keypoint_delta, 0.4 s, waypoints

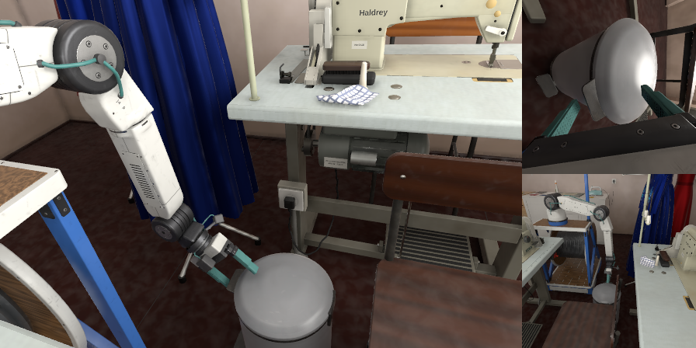R -122 710 578, 67 71 -24, 67 -71 -23, 110. Camera 1085, -5 56 82, 100 9 0

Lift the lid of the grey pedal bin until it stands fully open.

R522459503487502482496507492
